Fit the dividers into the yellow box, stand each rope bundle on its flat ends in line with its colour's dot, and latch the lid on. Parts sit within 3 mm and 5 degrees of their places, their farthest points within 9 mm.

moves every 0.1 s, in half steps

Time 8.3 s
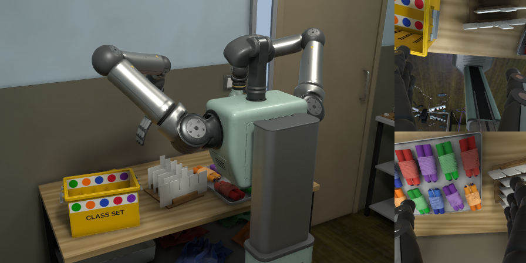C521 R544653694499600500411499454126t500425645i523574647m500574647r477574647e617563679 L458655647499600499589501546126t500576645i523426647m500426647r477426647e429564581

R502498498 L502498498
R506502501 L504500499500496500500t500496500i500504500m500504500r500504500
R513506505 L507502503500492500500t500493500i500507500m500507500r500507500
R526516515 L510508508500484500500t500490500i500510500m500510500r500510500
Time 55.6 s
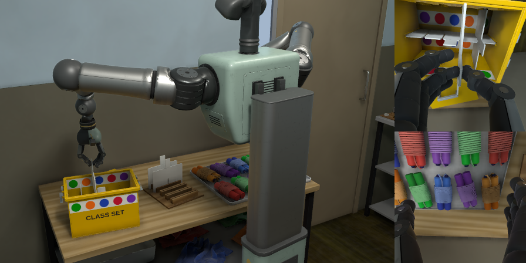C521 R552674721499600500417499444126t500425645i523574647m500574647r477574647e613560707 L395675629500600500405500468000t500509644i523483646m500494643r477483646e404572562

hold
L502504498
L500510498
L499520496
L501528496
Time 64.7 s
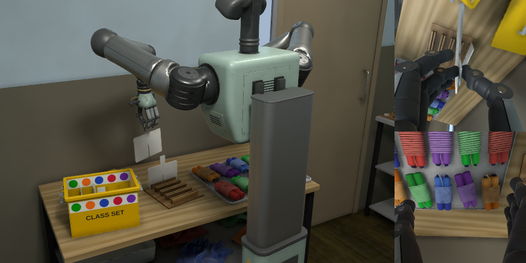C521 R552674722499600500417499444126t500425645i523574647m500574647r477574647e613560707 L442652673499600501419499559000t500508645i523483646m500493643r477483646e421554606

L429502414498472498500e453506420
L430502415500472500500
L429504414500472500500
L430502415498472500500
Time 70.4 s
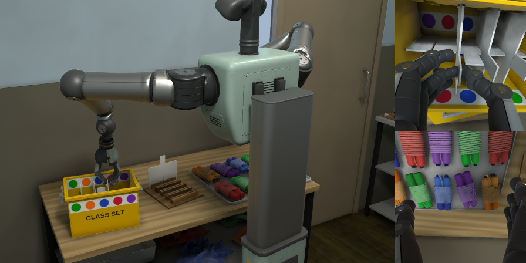C521 R552674721499600500417499444126t500425645i523574647m500574647r477574647e613560707 L407697633494600499405494468000t500507645i523483646m500493643r477483646e404583574

L502512498
hold
hold
L501502496
Lt500500499m500512494
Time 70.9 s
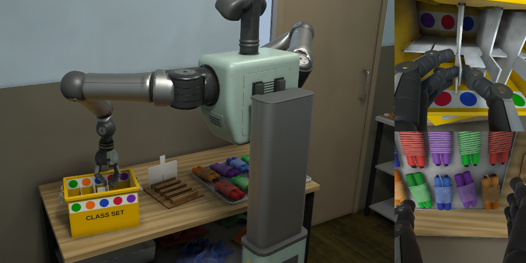C521 R552674721499600500417499444126t500425645i523574647m500574647r477574647e613560707 L407698633494600499405494468000t500508645i523483646m500493643r477483646e404583574

Lt500500499m500504498
Lt500499500m500499500
L501494496t500499500i500499500r500499500
L502480498500502500500i500498500r500498500
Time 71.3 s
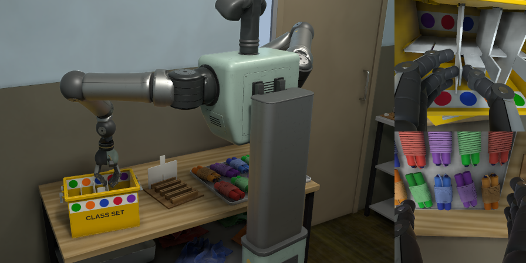C521 R552674721499600500417499444126t500425645i523574647m500574647r477574647e613560707 L407698633494600499405494468001t500510645i523482646m500491643r477482646e404583574

L507456505500506500500t500500499m500499500
L514434515502510498500t500502499i500496500m500497500r500496500
L529434537502518498500t500507499i500496500m500493501r500496500e506464525
L541448554502526498500t500510500m500493502
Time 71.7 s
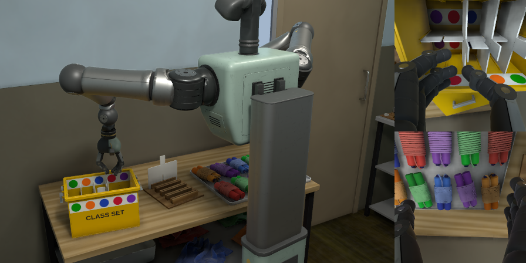C521 R552674721499600500417499444126t500425645i523574647m500574647r477574647e613560707 L411686638495600500402495478008t500513645i523479646m500487644r477479646e404578574

L549468571503534497500t500508500i500499500m500495502r500499500
L553486578503538497500i500501500m500497502r500501500
L555498578503540497500i500502500r500502500
L554502576503538497500i500503500r500503500
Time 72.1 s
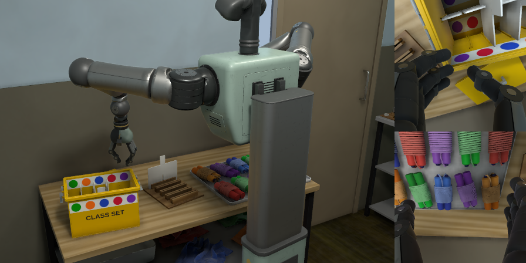C521 R552674722499600500417499444126t500425645i523574647m500574647r477574647e613560707 L422683655498600503400498506018t500519645i523479646m500483646r477479646e408576588

L554504576505538497500i500503500r500503500
L555502578505538497500i500503500r500503500e534498576
L554502576506538499500
L554504576506538499500
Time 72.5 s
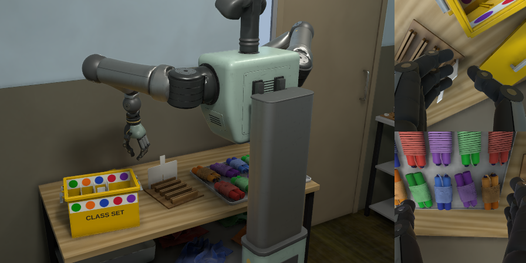C521 R552674721499600500417499444126t500425645i523574647m500574647r477574647e613559707 L434684673501600507406499535019t500519645i523482646m500483646r477482646e415575604

L554506576505538497500
L552502576505538497500
L552504576503538497500
L552506574503538497500
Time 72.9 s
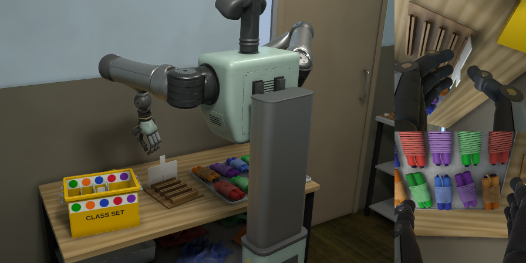C521 R552674722499600500417499444126t500425645i523574647m500574647r477574647e613560707 L446686690506600508420500560019t500519645i523482646m500483646r477482646e425578619

L551510572505536497500
L546514567505534497500
L539524555504528499500
L530530540504522499500
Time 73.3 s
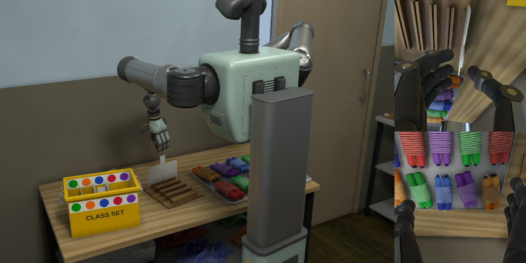C521 R552674722499600500417499444126t500425645i523574647m500574647r477574647e613560707 L455690705510599508437500577019t500519645i523482646m500483646r477482646e439582631

L517526523504514499500
L506520509
hold
L499500496
